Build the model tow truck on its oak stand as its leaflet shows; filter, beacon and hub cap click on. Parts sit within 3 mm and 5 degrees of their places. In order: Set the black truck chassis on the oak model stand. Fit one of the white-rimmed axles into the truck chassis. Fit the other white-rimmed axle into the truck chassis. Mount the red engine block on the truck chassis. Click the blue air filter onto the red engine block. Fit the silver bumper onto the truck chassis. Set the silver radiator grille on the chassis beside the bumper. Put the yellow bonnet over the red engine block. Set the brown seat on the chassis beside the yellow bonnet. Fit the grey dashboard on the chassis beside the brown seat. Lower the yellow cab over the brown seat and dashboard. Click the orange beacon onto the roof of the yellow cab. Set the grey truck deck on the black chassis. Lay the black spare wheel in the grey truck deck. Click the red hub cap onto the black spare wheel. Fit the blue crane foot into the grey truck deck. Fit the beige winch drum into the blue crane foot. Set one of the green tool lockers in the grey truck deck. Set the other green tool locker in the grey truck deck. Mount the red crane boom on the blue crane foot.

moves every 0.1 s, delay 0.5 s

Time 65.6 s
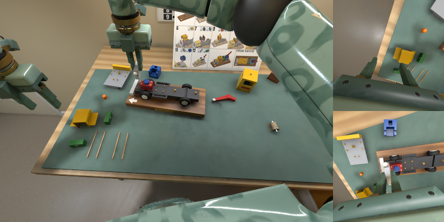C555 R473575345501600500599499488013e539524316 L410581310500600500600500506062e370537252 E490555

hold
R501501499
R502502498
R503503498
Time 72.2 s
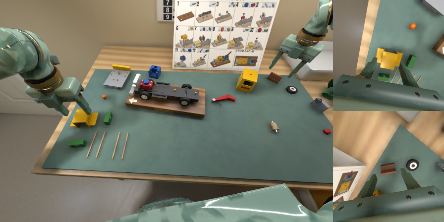C555 R619595369499600500569501427067e616535296 L426594313500600500600500506062e375544262 E490555

hold
L500499500500500500460
L500499500500500500460
L500499500500500500460
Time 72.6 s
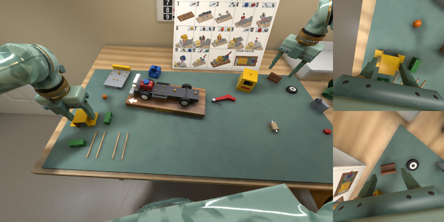C555 R619595369499600500569501428067e616535296 L427601313500600500600500506062e376548262 E490555

L500499500501500500490
L500499499501500500490
L500500499500500500490
hold
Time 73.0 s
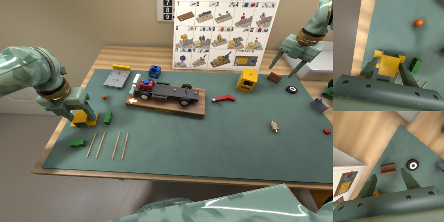C555 R619595369499600500569501428067e616535296 L427602313500600500600500506059e376549262 E490555

hold
hold
hold
hold
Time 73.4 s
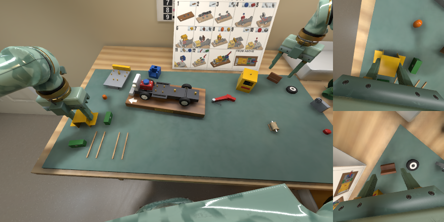C555 R619595369499600500569501428067e616535296 L427602313500600500600500506043e376549262 E490555

L501486500500499500500
L504472502500497500500
R500499499 L512460506500492500500
L521455510500486500500
L531459516500480500500
L539468520499474500500
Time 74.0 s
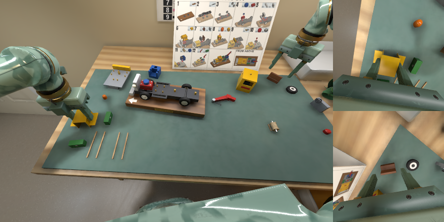C555 R619595369499600500569501428067e616535296 L427602313500600500600500506043e376549262 E490555

L543478522499471500500
L545485523500470500500
L545492523501469500500
L545496524501469500500
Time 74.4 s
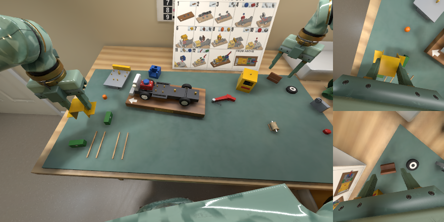C555 R619595369499600500569501427067e616535296 L431587316500600500598500518043e378539267 E490555

L545499524501469499500
L545499524501469499500
L542500522501471500500
L538500519501474500500
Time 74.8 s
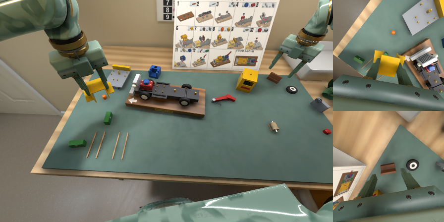C555 R619595368499600500569501427067e616535296 L449577325499600499583501556043e393528281 E490555

L530501515502479500500
L521500511502486500500
L511500506501493499500
hold
